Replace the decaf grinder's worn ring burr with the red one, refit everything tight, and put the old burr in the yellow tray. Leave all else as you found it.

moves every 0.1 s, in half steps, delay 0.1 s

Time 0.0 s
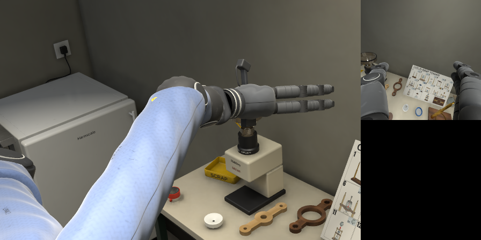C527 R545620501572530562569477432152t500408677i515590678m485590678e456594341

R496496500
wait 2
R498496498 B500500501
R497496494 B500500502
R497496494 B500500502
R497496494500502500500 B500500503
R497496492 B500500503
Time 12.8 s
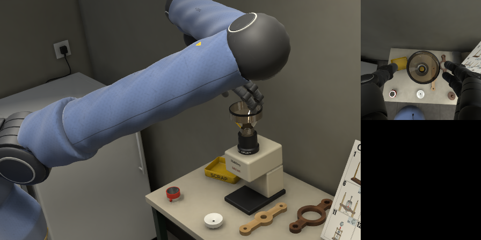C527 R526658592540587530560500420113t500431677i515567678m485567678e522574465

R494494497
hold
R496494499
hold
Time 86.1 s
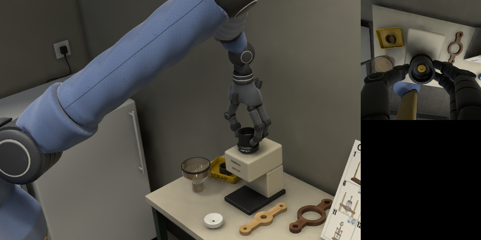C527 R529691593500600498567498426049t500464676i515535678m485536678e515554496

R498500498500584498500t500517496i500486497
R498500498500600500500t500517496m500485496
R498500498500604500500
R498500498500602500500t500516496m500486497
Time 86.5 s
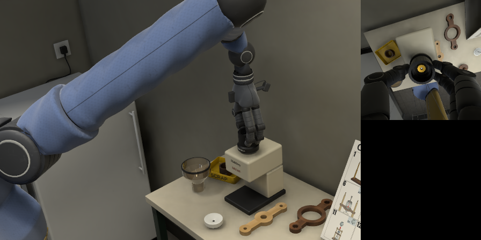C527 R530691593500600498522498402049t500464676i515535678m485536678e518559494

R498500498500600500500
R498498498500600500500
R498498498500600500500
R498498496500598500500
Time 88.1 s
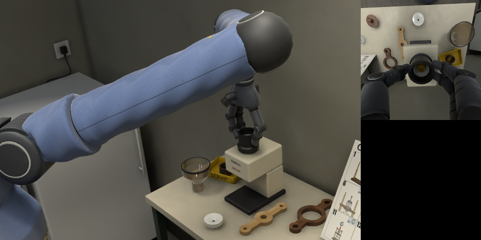C527 R530691592501600500464500593049t500463676i515535678m485535678e528582486

R496498499500594500500e495484505
R496498499500590500500
R496498499500592500500e504510501
R496498499502596500500
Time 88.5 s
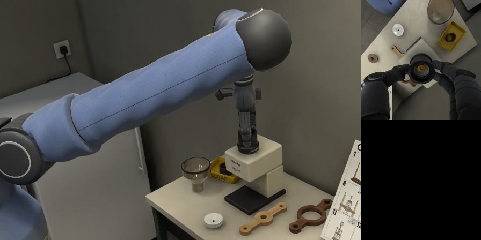C527 R529691592501600499532500595049t500463676i515535678m485535678e527580487

R496498499502572500500
R496496499500532500500
hold
hold
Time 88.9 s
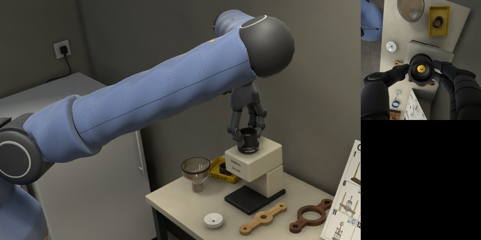C527 R529691593501600499568500574049t500464676i515535678m485535678e528582487

R498498498502500502500t500512497i500491498m500490498e500500498
R498498498502498502500t500503500i500497500m500497500e498494498
R498498498502494502500t500499500i500501500m500501500e494484503
R498498498500486502500t500498500i500502500m500502500e493478505
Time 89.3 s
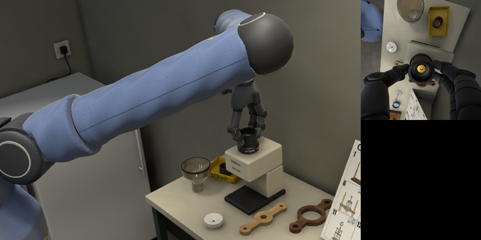C527 R529691593500600500567500574050t500463677i515535678m485536678e528581487

R498498500500454500500t500497500i500503500m500503500
R500498498502420500500t500496500i500504500m500504500
R500496498502406500500t500495500i500504500m500505500
R500496498502402498500m500503500
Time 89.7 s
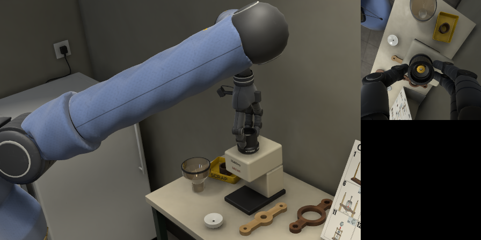C527 R529691593499600500531500595058t500459677i515539678m485540678e525574487

R498496498500402498500t500499500e486468514
R498496498500404498500
R496496499500404500500
R498496498500404500500
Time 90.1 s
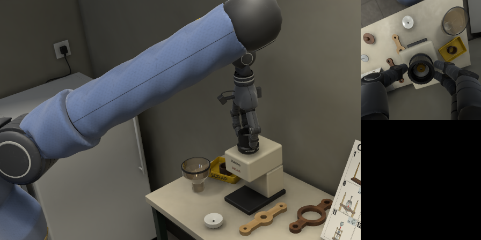C527 R530691593500600500469500595062t500456677i515541678m485542678e522568489

R500496498502404500500
R498496498502408500500e495490507
R496496500502412500500
R498496500500410498500
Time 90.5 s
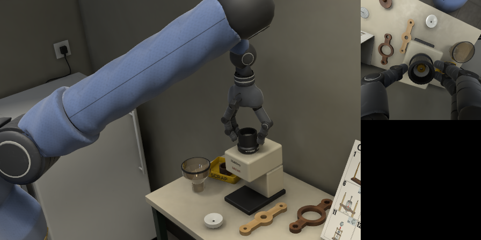C527 R530691593500600500414500552062t500457677i515541678m485542678e520563491

R498496498500404498500
R496496499500400500500
R496496500502400500500
R498496498502400500500
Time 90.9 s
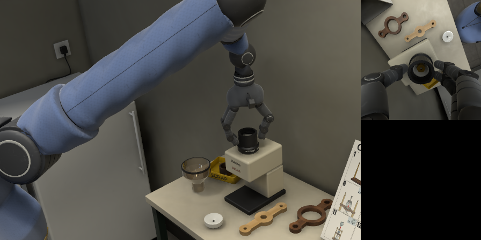C527 R530691593500600499401500483062t500457677i515541678m485542678e516556494

R498496498502398500500
R498496498502398498500
R496496499502398498500
R496496499500398500500e475466527
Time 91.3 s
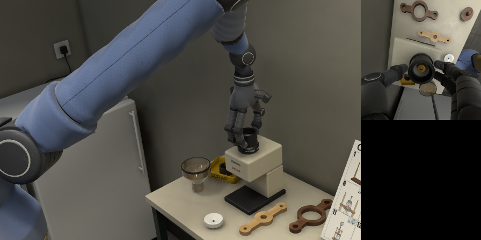C527 R530691593500600500440500420062t500457677i515541678m485542678e512549498

R498496498500400500500
R498494498502400500500
R498496496502398500500
R496496497502398500500
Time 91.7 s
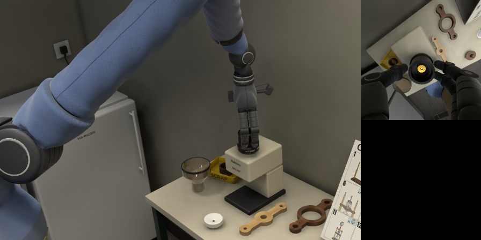C527 R529691593500600500511500401062t500457677i515541678m485542678e505541503

R496496497502398498500
R498496496500398498500t500504500i500496500m500496500
R498496496500400500500t500505500i500495500m500495500e471474538
R498496498500404500500t500505500i500495500m500495500
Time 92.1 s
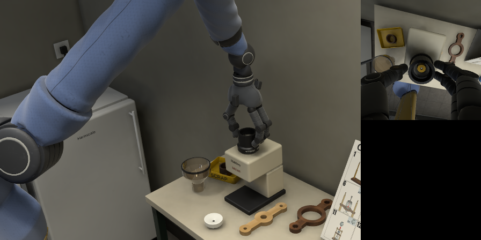C527 R529691593500600500583499444059t500459677i515540678m485540678e497533511

R498496496502438500500t500505500i500495500m500495500e492496515
Rt500505500i500499500m500499500e515514492
R498496496502502500500t500502499i500498499m500498499e526524483
R498496498500514500500t500508498i500493499m500494499e528528484
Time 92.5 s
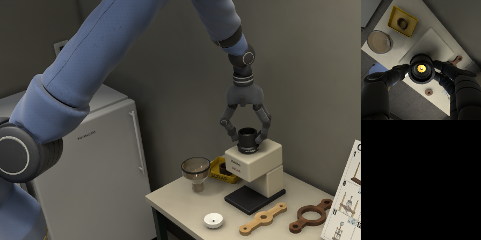C527 R529691593500600500597500477052t500462677i515537678m485537678e497532510

R498498500500546500500t500514496i500489497m500489497
R498496500500580500500t500517495i500488497m500488497
R498496500500598500500t500517496i500487498m500488498
R498496500500602500500i500488498m500488498
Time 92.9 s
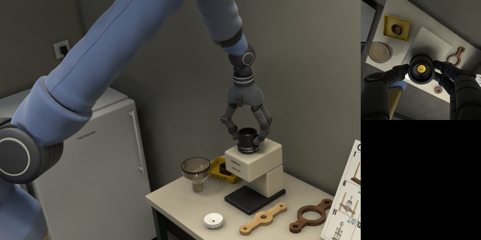C527 R529691593500600500580500440049t500463676i515536678m485535678e503538505

R498496500500602502500
R498496500500602502500i500488497
R498496498498602500500
R498496498498600500500
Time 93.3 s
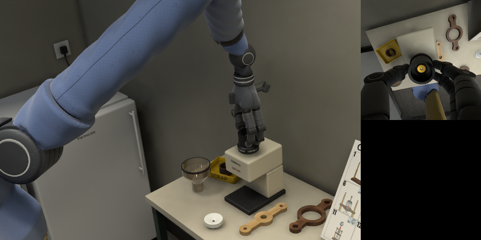C527 R529691593500600500525500403049t500464676i515536678m485535678e508544500

R498496498500602500500
R498496498500602500500
R498496498500602500500
R498496498500602500500e523536489
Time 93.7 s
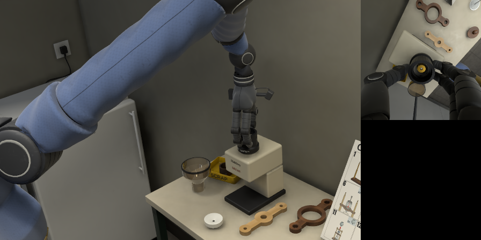C527 R530691593500600500443500417049t500464676i515535678m485535678e515554495

R498496498500602500500
R496496499500602502500
R496496499500600502500
R496496499498592500500
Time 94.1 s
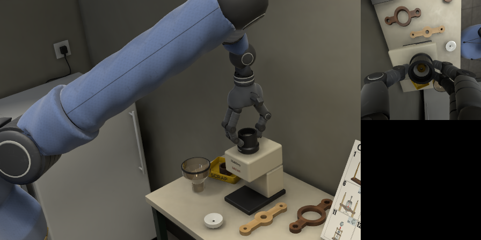C527 R530691593500600500402500479049t500463676i515535678m485535678e519562491

R496496499498588500500e508516503
R496496499500590500500
R496496499500592500500e513526494
R496496499500596502500
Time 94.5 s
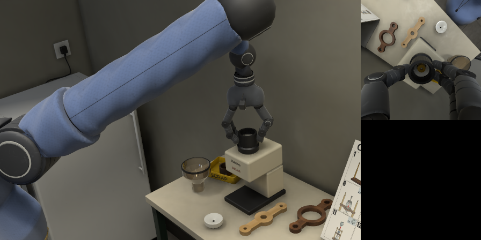C527 R530691593501600500407501537049t500463677i515535678m485535678e521565490

R496496499500596502500
R496496499500596502500
R496496499500598500500
R496496499500598500500
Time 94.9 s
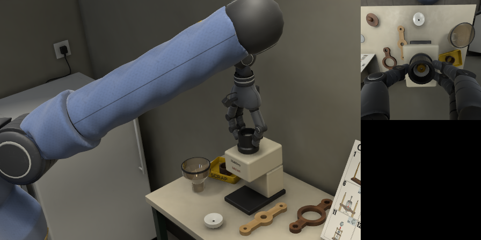C527 R530691592500600500455500589049t500463677i515535678m485535678e524571488

R496496500500596502500e514532496
R496496500500596502500
R496496500500598500500
R496496500500596500500
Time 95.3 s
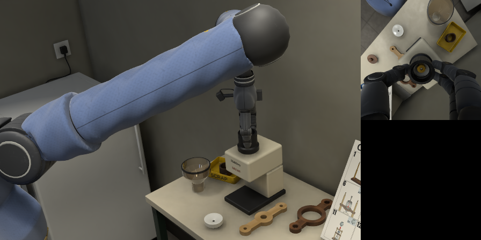C527 R530692592500600499534501594049t500463677i515535678m485535678e527579487

R496496500502568500500
R496496500502530500500
hold
hold
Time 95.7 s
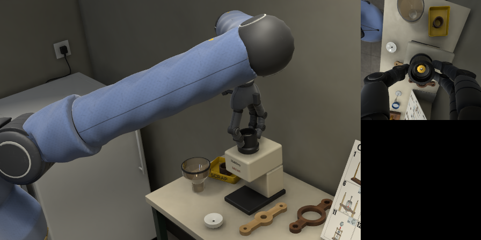C527 R529692592500600500568500573049t500463677i515535678m485535678e528582486

Rt500511497i500492498m500492498e496490502
R498496498500496500500t500503500i500498500m500498500e493480505
R498496498500492500500t500499500i500501500m500501500e491476505
R498496500502484500500t500498500i500502500m500502500e491476505
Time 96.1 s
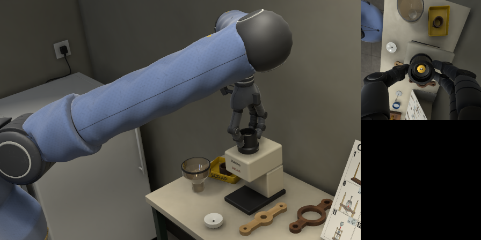C527 R529692592500600500568500574050t500463677i515536678m485535678e527579487

R498496498502454500500t500497500i500503500m500503500
R498496498502422500500t500496500i500505500m500506500
R500498498500406500500t500496500
R500496498500402498500
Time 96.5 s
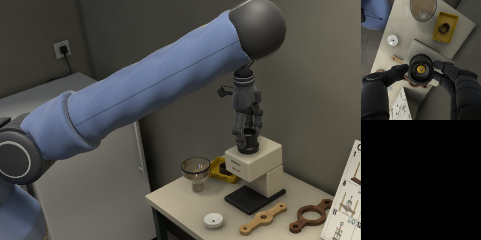C527 R529692593500600500540500592058t500459677i515539678m485539678e524573488

R498496498502402498500t500499500m500501500
R498496498502402500500e487472510
R498496498500406500500
R498496498500412498500e495490509
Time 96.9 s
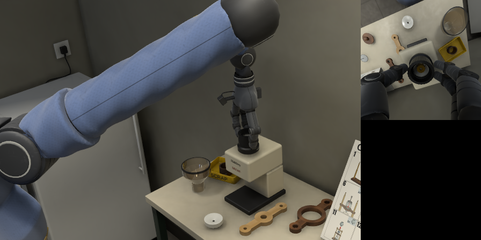C527 R530692593500600500460500592063t500457677i515542678m485542678e520564491

R496498499500412500500
R498498498500408500500
R498496500502404500500
R498496500502400500500
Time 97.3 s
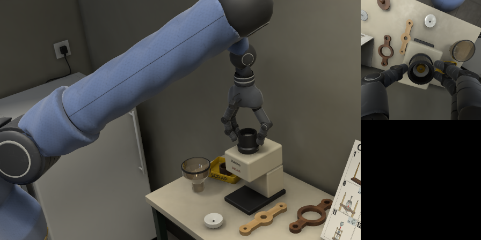C527 R530692593500600499411500546063t500457677i515542678m485542678e518560493

R498494498502398498500
R498494498502398498500
R496496499500398500500
R496496499500400500500e477466525
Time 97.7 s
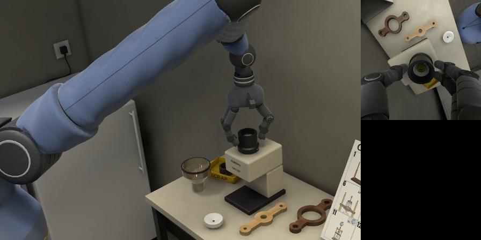C527 R530692593500600500404500472063t500457677i515542678m485542678e514552496

R498496498502398498500
R498496498502398500500
R498496498502400500500
R498496498502398500500
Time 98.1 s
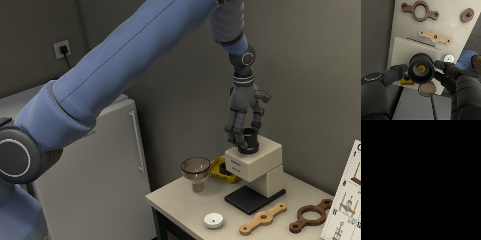C527 R529692593500600500441500419063t500457677i515542678m485542678e509546500

R496496499502398500500
R496496499502398498500e472470534
R496496497500398498500
R496494499500400500500
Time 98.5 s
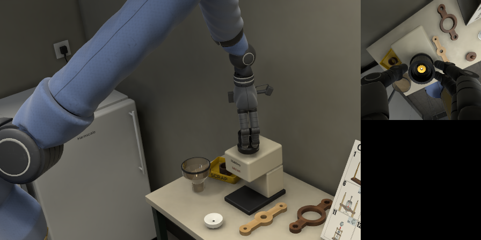C527 R530692593500600500514500401063t500457677i515542678m485542678e503539505

R498496496502400500500
R498498496502398500500t500505500i500495500m500495500
R498496496500398500500
R498494498500406500500t500505500i500495500m500495500
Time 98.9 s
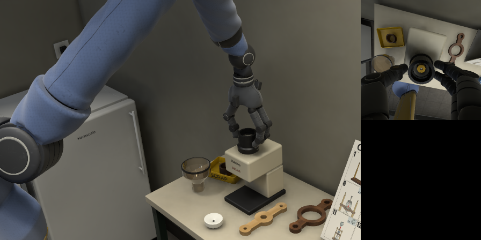C527 R529692593500600500584500445058t500459677i515540678m485540678e494531514

R498496498502442500500t500505500i500495500m500494500
Rt500505500i500499500m500494500e513512494
R498496496500504500500t500503499i500497499m500497499e526522483
R498498498500516500500t500509497i500492498m500493498e530526482
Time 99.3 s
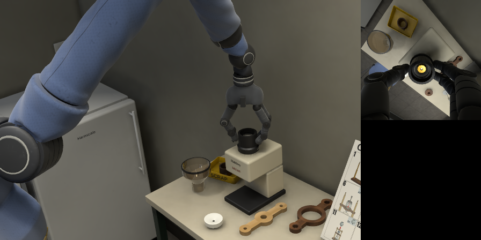C527 R529691593500600500597500478052t500462677i515537678m485537679e493529515

R498498498500550500500t500515496i500488498m500489497
R498496498500584500500t500516496i500488498m500488497
R498496500500598500500t500517496i500488498
R498496500500602500500
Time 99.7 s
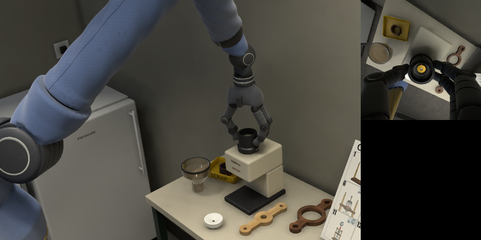C527 R529692593500600500578500438050t500463676i515536678m485535678e500536507

R498496500500602500500m500488498
R498496498498602502500
R498496498498600502500
R498496498500600500500
